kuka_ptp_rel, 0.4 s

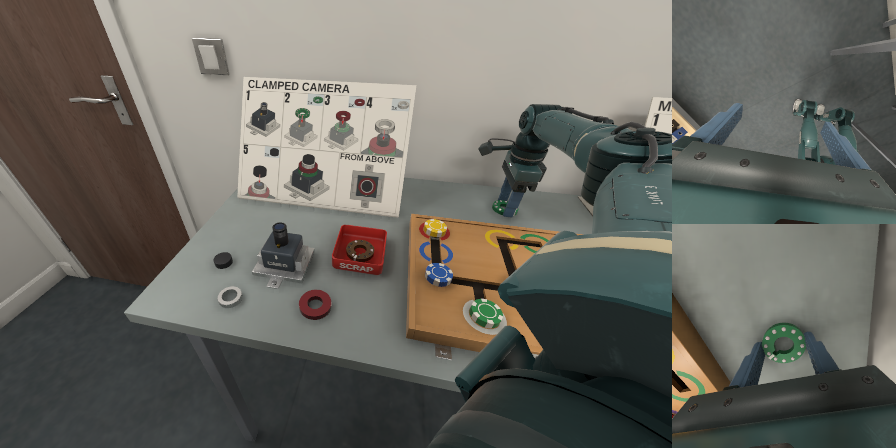R joints 89 78 -103 33 101 -83 -85, 322 -758 865, -1 -1 -100, 63 -77 0, 56. L joints -7 116 22 112 119 -93 29, 356 374 1073, 0 0 -100, 0 -100 0, 110. Torso joints 340. Base. Head -37 38. Camera 98 -52 1281, 62 -48 -62, -61 -79 0

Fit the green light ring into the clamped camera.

R: PTP_REL {A1 6.70, A2 0.89, A3 1.99, A4 1.29, A5 -6.61, A6 -5.59, A7 1.62}
R: GRIP(44.3)
